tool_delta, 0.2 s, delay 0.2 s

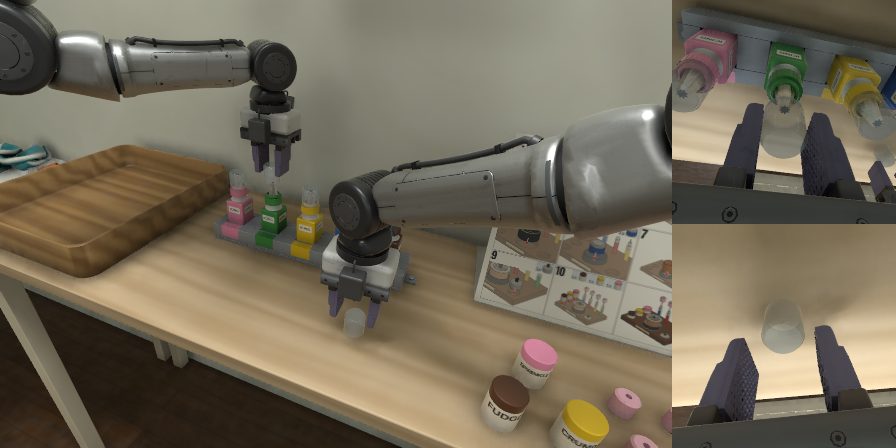R 50 370 385, 0 100 0, 94 0 -33, 45. L -105 250 626, -1 100 0, 93 0 -36, 31. Base. Camera 422, 3 51 86, 100 -6 0

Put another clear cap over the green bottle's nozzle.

R506500505 L501500509500500500498 B500500500
